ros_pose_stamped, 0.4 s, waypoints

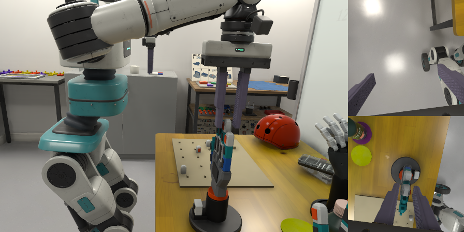R 417 -470 269, 0 0 -100, -100 -1 0, 28. L 220 380 275, 0 0 -100, 0 -100 0, 128. Base. Camera 265 -973 432, 7 95 -29, 100 -5 5
right_pose: {position: {x: 0.4170, y: -0.4699, z: 0.2685}, orientation: {x: -0.710, y: 0.704, z: 0.001, w: 0.001}}
right_gripper: {position: 0.0279}
left_pose: {position: {x: 0.2198, y: 0.3805, z: 0.2748}, orientation: {x: 1.000, y: 0.000, z: 0.000, w: 0.000}}
left_gripper: {position: 0.1280}
base: {forward: 0.0000, left: 0.0000, turn_left: 0.000}

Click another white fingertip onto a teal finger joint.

right_pose: {position: {x: 0.4160, y: -0.4666, z: 0.2934}, orientation: {x: -0.698, y: 0.717, z: 0.000, w: 0.002}}
left_pose: {position: {x: 0.2199, y: 0.3805, z: 0.2746}, orientation: {x: 1.000, y: 0.000, z: 0.000, w: 0.000}}
base: {forward: -0.0002, left: 0.0000, turn_left: 0.000}
